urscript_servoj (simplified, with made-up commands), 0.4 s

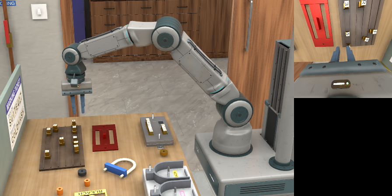R joints 1 37 -20 77 12 69 -114, 632 -137 87, -1 -1 -100, 100 5 -1, 21. Torso joints 430. Base. Camera 578 1313 737, -13 -91 -39, -99 14 0
servoj([0.0148, 0.6398, -0.3508, 1.3403, 0.2120, 1.2056, -1.9954])
rq_move(206)
set_torso([0.430])
set_base([0.000, 0.000, 0.0000])

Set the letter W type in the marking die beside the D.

servoj([0.0362, 0.7103, -0.3358, 1.2667, 0.2244, 1.2010, -1.9923])
